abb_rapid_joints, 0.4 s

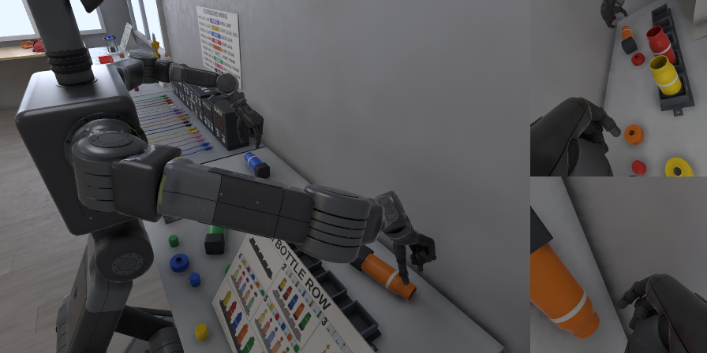R joints 79 40 -111 65 -129 46 -152, 599 -396 93, -7 -52 -85, 96 19 -20, 44, tips 15 7 124, 15 87 125, 6 44 74, -10 40 66, -22 40 59. L joints 81 63 -92 101 106 -49 -34, 450 239 220, -3 -1 -100, -45 89 1, 34, tips 15 -13 124, 15 -80 126, 6 -43 74, -10 -41 66, -21 -39 60. Torso joints 392. Base. Camera 33 -664 732, 39 73 -56, 88 -48 -1
T_ROB_R: MoveAbsJ [78.9,40.2,-111.4,64.7,-128.9,46.0,-152.2], vmax, fine, tool0;
T_ROB_R: g_MoveTo 43.9;
T_ROB_R: Set_thumb [15.4,6.7,124.2];
T_ROB_R: Set_index [15.3,87.3,125.2];
T_ROB_R: Set_middle [6.3,43.8,73.9];
T_ROB_R: Set_ring [-10.3,40.0,66.0];
T_ROB_R: Set_little [-21.5,39.5,59.3];
T_ROB_L: MoveAbsJ [81.0,63.4,-92.1,100.6,105.5,-49.5,-34.0], vmax, fine, tool0;
T_ROB_L: g_MoveTo 34.1;
T_ROB_L: Set_thumb [14.6,-12.5,124.3];
T_ROB_L: Set_index [14.7,-80.2,125.6];
T_ROB_L: Set_middle [6.5,-43.1,73.9];
T_ROB_L: Set_ring [-9.7,-40.7,66.2];
T_ROB_L: Set_little [-21.5,-39.0,59.7];
Set_torso [391.8];
Set_base [0.0,0.0,0.0];

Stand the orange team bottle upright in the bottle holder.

T_ROB_R: MoveAbsJ [74.8,37.7,-111.6,59.4,-130.1,42.3,-151.1], vmax, fine, tool0;
T_ROB_R: g_MoveTo 33.8;
T_ROB_R: Set_thumb [15.4,13.6,124.2];
T_ROB_R: Set_index [15.3,79.3,125.2];
T_ROB_R: Set_middle [6.3,43.8,73.8];
T_ROB_R: Set_ring [-10.4,40.1,65.9];
T_ROB_R: Set_little [-21.3,39.6,59.3];
T_ROB_L: g_MoveTo 34.2;
T_ROB_L: Set_thumb [14.8,-12.4,125.0];
T_ROB_L: Set_index [14.7,-80.4,125.6];
T_ROB_L: Set_middle [6.5,-44.0,73.3];
T_ROB_L: Set_ring [-9.8,-40.8,66.4];
T_ROB_L: Set_little [-20.6,-39.2,59.4];
Set_base [0.1,0.0,0.0];
